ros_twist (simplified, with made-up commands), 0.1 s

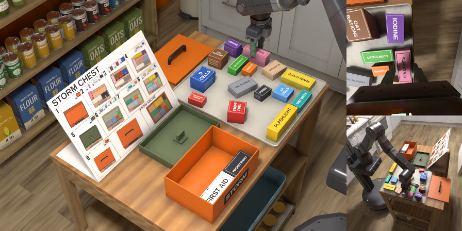R 632 -251 60, 0 -1 -100, 0 -100 1, 48. Camera -40 1092 1215, 44 -54 -71, -80 -60 -4

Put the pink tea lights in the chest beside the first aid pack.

twist: {linear: {x: 0.000, y: 0.000, z: 0.000}, angular: {x: 0.00, y: 0.00, z: 0.00}}
gripper: {position: 0.031}
